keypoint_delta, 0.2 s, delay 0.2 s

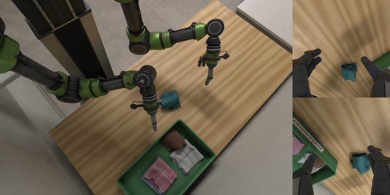R 30 827 210, 6 99 -9, -20 10 97, 126, tips 0 -74 145, 12 73 147, -12 73 146. L 305 824 423, 1 98 -17, 7 -17 -98, 100, tips 0 59 145, 12 -58 146, -12 -58 146. Base. Camera 1750, 1 94 33, 100 -1 0

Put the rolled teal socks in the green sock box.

R557506556514505511476496501t500500500i500500500m500500500 L517509560525500499487501503t500500500i500500500m500500500 B500500500
